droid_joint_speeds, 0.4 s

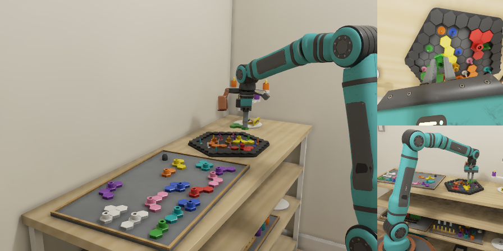R joints 52 10 99 1 71 -53, 484 -541 88, 0 1 -100, -2 100 1, 17. Camera 433 1058 511, 18 -95 -26, -98 -19 0

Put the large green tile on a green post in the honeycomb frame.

[0.08, 0.05, -0.02, 0.00, -0.03, -0.08, 1.00]
